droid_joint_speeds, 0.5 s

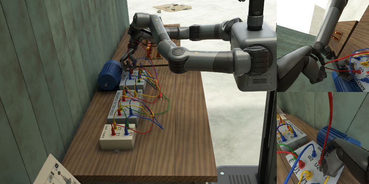R joints 52 58 -37 73 98 -68 0, 673 -270 85, -26 38 -89, 91 41 -9, 0, tips 15 34 108, 25 56 110, 6 45 64, -14 43 57. L joints 89 13 -55 71 70 -50 -27, 643 -253 276, 54 -18 -82, 7 98 -17, 0, tips 18 -37 108, 24 -53 110, 6 -45 64, -14 -43 57. Torso joints 583. Base. Camera 361 1353 814, 15 -87 -47, -99 -12 -10

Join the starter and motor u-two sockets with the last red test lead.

[-0.03, -0.03, -0.01, -0.02, -0.01, 0.03, -0.03, 1.00, -0.002, 0.001, -0.001, 0.000, -0.002, 0.000, 0.000, 0.000, 0.000, 0.000, 0.000, 0.000, -0.03, 0.00, -0.02, 0.02, -0.03, 0.02, 0.01, 1.00, 0.000, 0.000, 0.000, 0.000, 0.000, 0.000, 0.000, 0.000, 0.000, 0.000, 0.000, 0.000, 0.000, 0.000, 0.000, 0.000]
